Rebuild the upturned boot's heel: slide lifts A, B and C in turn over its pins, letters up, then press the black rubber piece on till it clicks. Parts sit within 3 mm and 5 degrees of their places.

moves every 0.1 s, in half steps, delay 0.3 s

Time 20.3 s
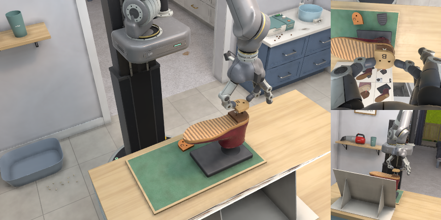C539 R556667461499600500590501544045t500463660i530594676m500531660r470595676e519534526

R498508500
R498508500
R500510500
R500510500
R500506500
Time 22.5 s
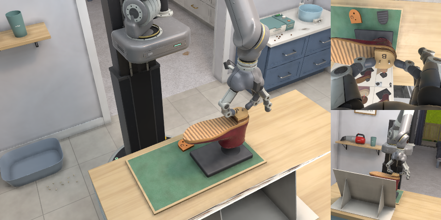C539 R557674461498600498589502545046t500462662i530594676m500531660r470595676e522536525

R480460506t500498504i500518488r500516490
R461494513500498500500t500499500i500514490r500514490
R439528519502496500500t500498500i500509492r500511491
R424550524502496500500t500501498i500506495r500508494
R418562525500496500500t500501498
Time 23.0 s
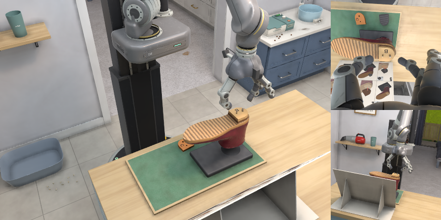C539 R554664462499600498589502545066t500454672i530615665m500544674r470612666e516531529

R416568522500494498500t500501499
R417570518502494498500
R418574515502494500500
R420578513500496500500
R427580508500496498500
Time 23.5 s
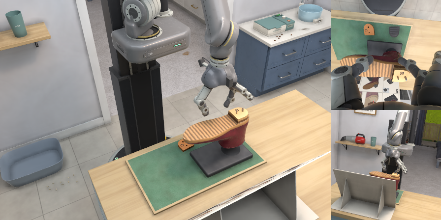C539 R532679468500600499587501549067t500454672i530624657m500544674r470624657e511531522

R434580503500496498500e486538416
R449584498500496500500e489548412
R466586497e482556407
R483570495e482550425
R495548495e487538451
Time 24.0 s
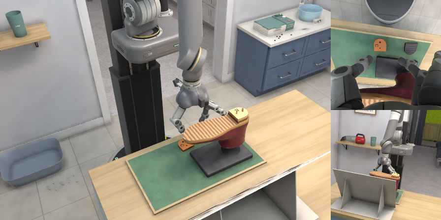C539 R514699470500600500585500553067t500454672i530624657m500544674r470624657e509537506

R500524498498500498500e493520474
Re496506491
hold
hold
R500512500500498500500t500505494m500495493
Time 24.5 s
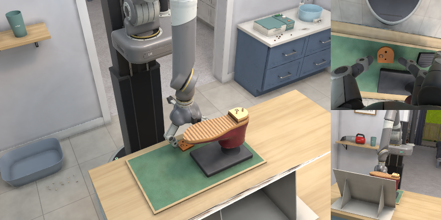C539 R509715470500600500584500554067t500454672i530624657m500544674r470624657e506549489

R500522502t500505492
R500524502t500505492m500496492
R500518500t500503495m500497493
R500514500t500501497m500496493
R500510500t500501498m500496495
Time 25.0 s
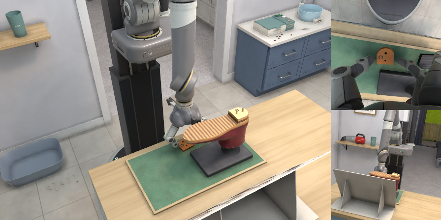C539 R509718470500600500584500554057t500459666i530624657m500539668r470624657e505552486

R500508500t500501497m500496497
R500506500t500502496m500496499
Rt500503498m500495500
Rt500503499m500495500
Rt500504500m500501500
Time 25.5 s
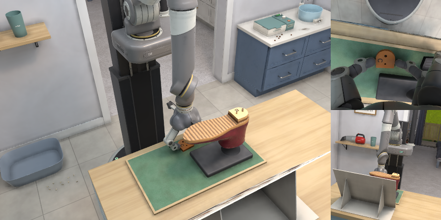C539 R509721470500600500584500554048t500462660i530624657m500534660r470624657e505554483

Rt500501501m500496498
Rt500502501i500496503m500494498r500496504
Rt500501500i500495504r500494505
R498496500t500502499i500494505
R498488500t500503499i500494505
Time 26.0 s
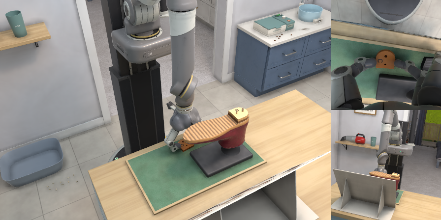C539 R509722470501600500584500554044t500464659i530624657m500531660r470624657e505555483

R498474500t500504498i500494505m500494498r500494505
R500458500t500505498i500494504r500493505
R500434500i500496503m500493497r500493505
R500414500502502500500t500506497i500496503m500492497r500495504
R502402498502506500500i500495503m500491497r500494504
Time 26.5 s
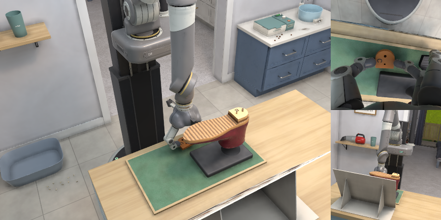C539 R509717470501600500584500554043t500463659i530615665m500530660r470618663e505552485

R504398499502514502500
R508398500502524502500t500507497i500496502m500489496r500497502
R513398498500534502500t500508497i500495503m500488496r500496502e497452601
R519400496500544502500i500494503m500487495r500495503e490460594
R530406494502554500500i500494503e485470579
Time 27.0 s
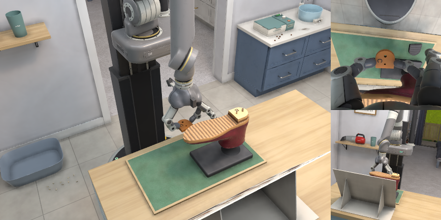C539 R509693470501600500588499548043t500464659i530608670m500530660r470608670e505535508

R549422487502566500500t500509496i500495503m500486494r500494503
R569438483502576502500t500510496i500495502m500485494
R585456480502582502500i500495502r500495502
R594474480502584500500i500496502r500495502
R600486479502582500500e577530513
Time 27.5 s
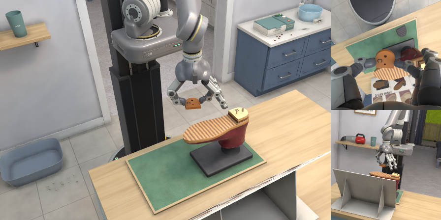C539 R518668468501600499600499499043t500464659i530600674m500530660r470602673e501525531

R602494479502580500500e585538513
R595502482500576500500e581542512
R583510483498568498500e572542508
R556518486498546498500i500499500r500498501
R530524494500524498500
